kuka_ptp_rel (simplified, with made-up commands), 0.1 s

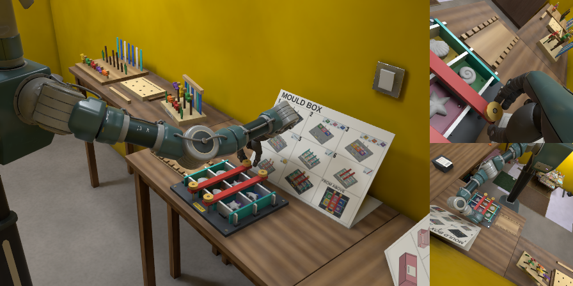R joints 57 40 -29 41 82 -97 -95, 600 -364 75, 0 -1 -100, 10 99 -1, 31, tips 15 24 124, 24 70 125, 6 70 125, -10 41 66, -21 39 60. Torso joints 705. Base. Camera -448 -974 833, 70 51 -50, 59 -81 2

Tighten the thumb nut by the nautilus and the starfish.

PTP_REL {A1 -0.19, A2 0.11, A3 0.06, A4 0.37, A5 0.08, A6 -0.01, A7 0.20}
GRIP(30.8)
